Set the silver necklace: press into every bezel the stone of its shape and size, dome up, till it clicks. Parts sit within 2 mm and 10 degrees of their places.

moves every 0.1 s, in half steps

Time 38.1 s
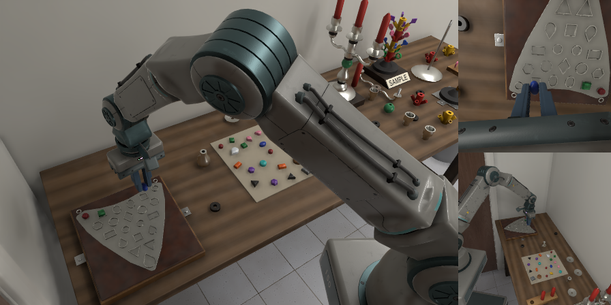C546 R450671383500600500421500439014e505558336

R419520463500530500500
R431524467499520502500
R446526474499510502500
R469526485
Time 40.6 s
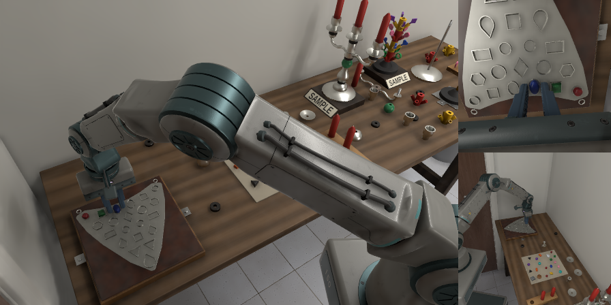C546 R436680376499600500413499450020e495573333

R500486500
R500494500500500500481
R500502500
R500508500
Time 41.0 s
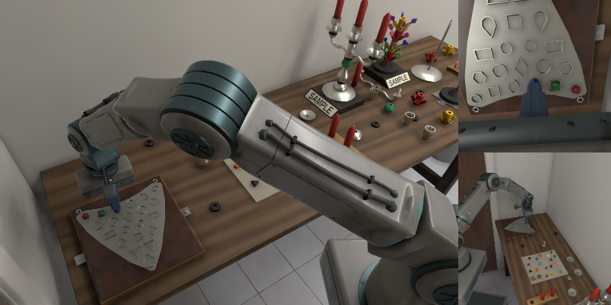C546 R436680376499600500413499450000e495572332

R500516500
R500520500
R500526500
R500530500
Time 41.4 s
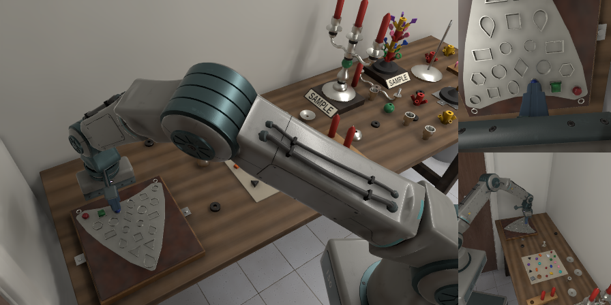C546 R436681376499600500413499450000e495573333

R500530500
R500530500500500497500
hold
hold
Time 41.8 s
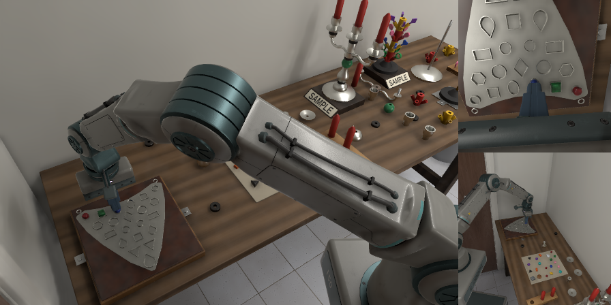C546 R436681376500600500413500450000e494573333

R500516500
R500502500
R502490501
R505476504500500500523
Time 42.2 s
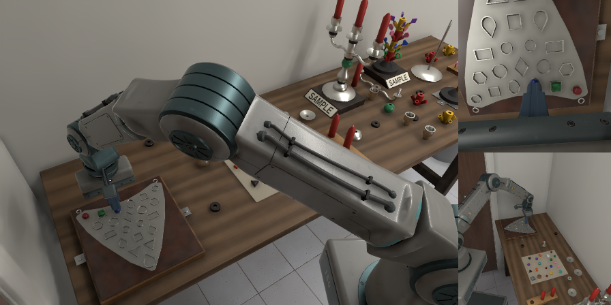C546 R436679376500600500413500450000e495572332

R521464512502506501500
R541466523500514500500
R560470533500524500500
R574476542500534500500
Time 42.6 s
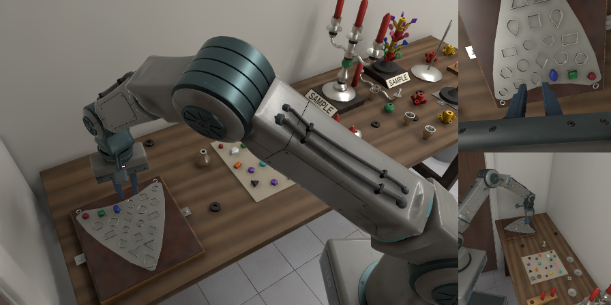C546 R446672382500600500407500463023e499564333

R581478543500538500500
R582480545500538500500
R582484545498538499500
R580486547498540499500
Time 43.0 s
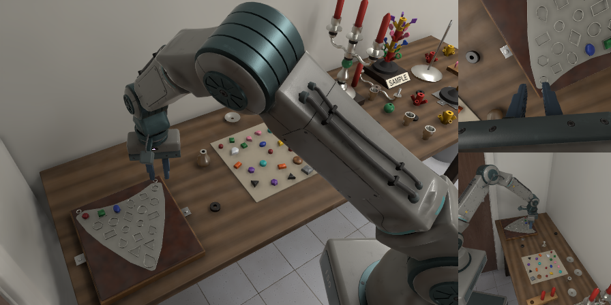C546 R464668392500600500400500491023e506556336

R582488545500540500500
R582490548501538498500
R581494550501538498500e517490517
R579498551500538500500e516494521
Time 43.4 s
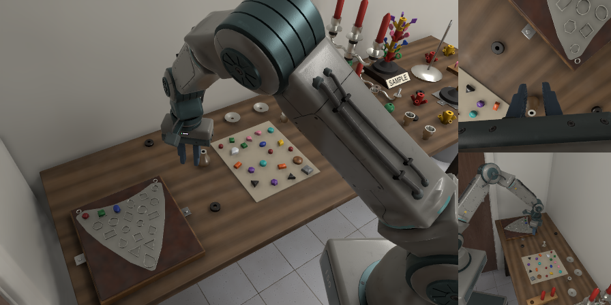C546 R481666402500600500402500520023e511552340

R579502551500538500500
R578504553498538499500
R575508553498538499500
R577512555500538500500
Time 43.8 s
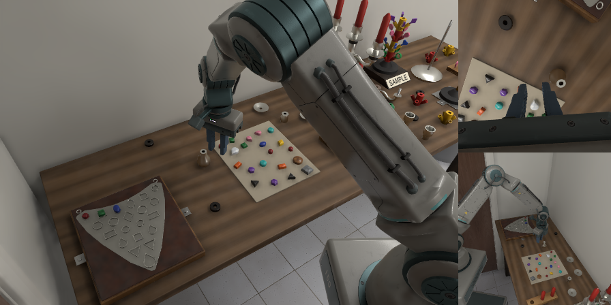C546 R498668414500600500412500547023e515552347

R576516556500540500500
R574520558501540498500
R570522559501538498500
R569524558500538500500
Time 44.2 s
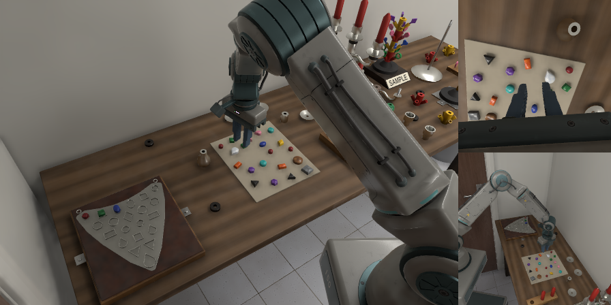C546 R514672426500600500429500571023e518556356

R569528558500538500500
R566530556500536500500
R555534547500528500500
R542534537500518500500
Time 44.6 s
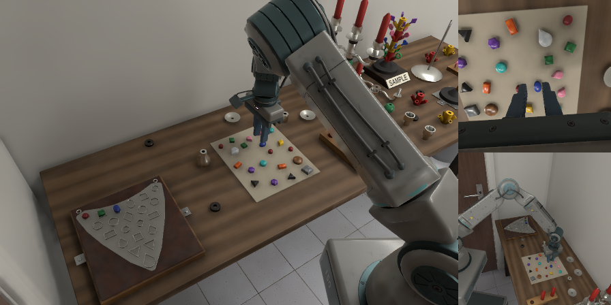C546 R527679437500600500448500585023e521564367

R524530522
R509524508502502501500
R502514501
hold
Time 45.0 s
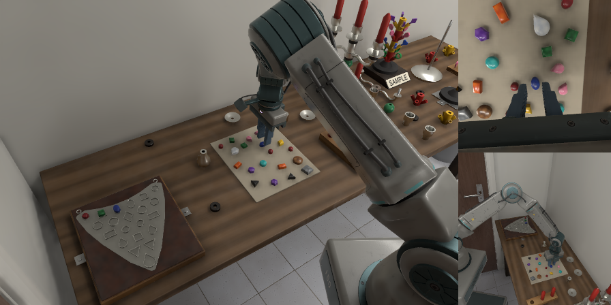C546 R529683439499600500450500587023e523568372

hold
hold
R497506500501496498500
R497512500500492500500
R497516500500492500500
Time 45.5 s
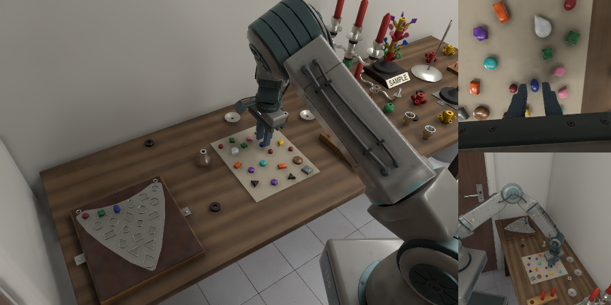C546 R529685439500600500447500585023e522569372

R500514500
R500512500500498500500
R500508500
hold
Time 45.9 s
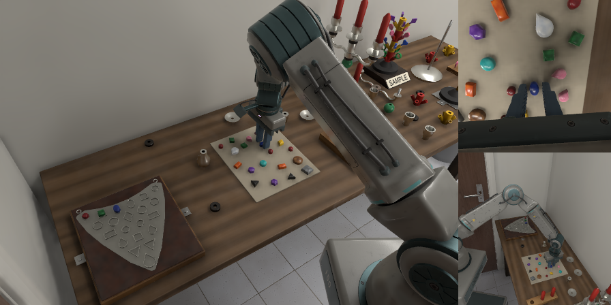C546 R529687439500600500445500584023e522570373

hold
R500500500500500500477
hold
hold
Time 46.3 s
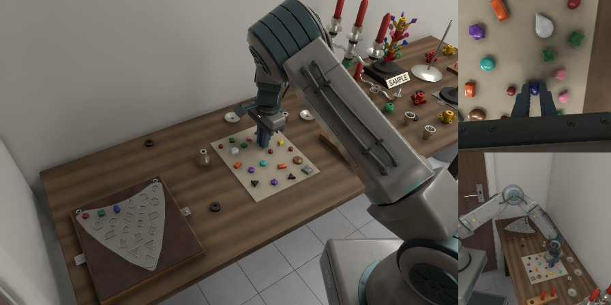C546 R529687439500600500445500584014e522570373

hold
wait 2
R500486500
R498472499
R487460487500494500500
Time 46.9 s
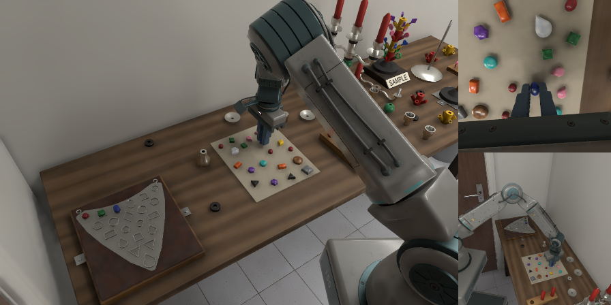C546 R529683439500600500445500584014e523568372

R473456473500488500500
R457460458500476500500
R446466449498468499500
R440470444498464499500
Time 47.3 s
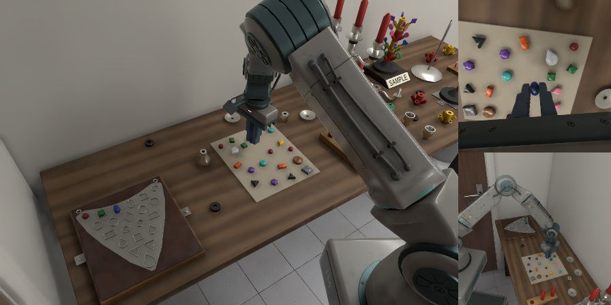C546 R519675430500600500430500572014e520560363

R439472442500462500500
R439474442500462500500
R437478444500462500500
R433482446500462500500
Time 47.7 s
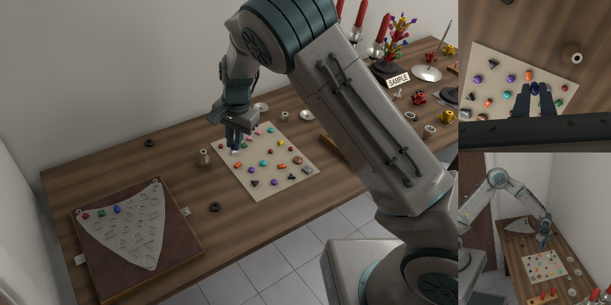C546 R505670417500600500413500549014e518554353

R432484445500462500500
R432488447500464500500
R429490448500464500500
R427494451499462502500
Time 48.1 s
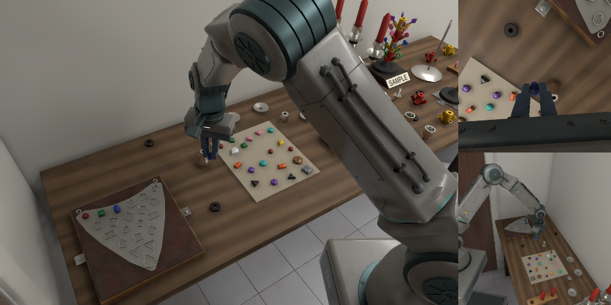C546 R490667406500600500403500523014e515551345

R427498451499462502500
R427502454500462500500
R426504455500462500500
R423508458500464500500
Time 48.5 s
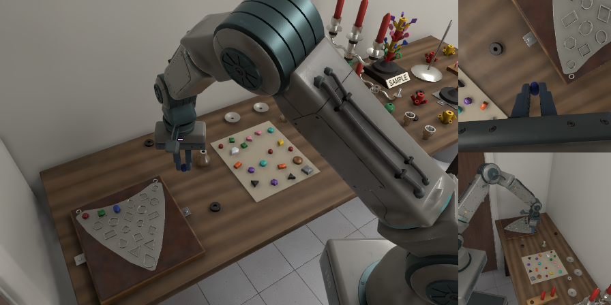C546 R473668396500600500400500495014e511552340

R423510458500464500500e471524479
R423512458500462500500e471526479
R423514458500462503500
R426518461500464503500
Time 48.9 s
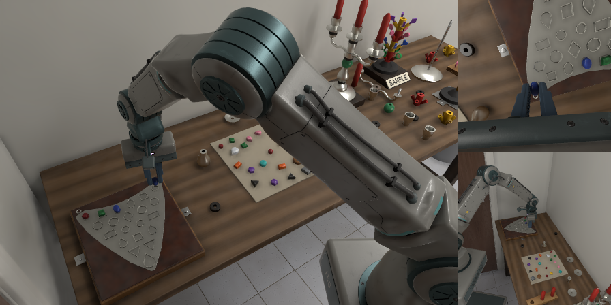C546 R457671387500600500406500467014e505558336

R427518464500466500500
R437522467500472500500
R450526475500482500500
R471526485499490502500
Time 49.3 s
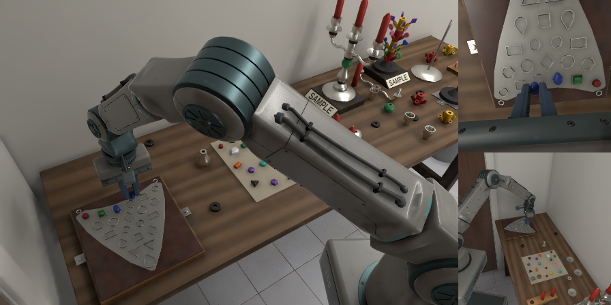C546 R444676381500600500413500450014e499565334

R485522493
R496512499
hold
hold
R503506500
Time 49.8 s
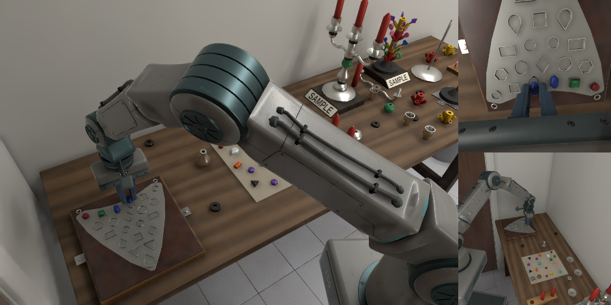C546 R443678381500600500414499450014e498568335

R503512500
R501514498501498498500
R500512500
R500512500
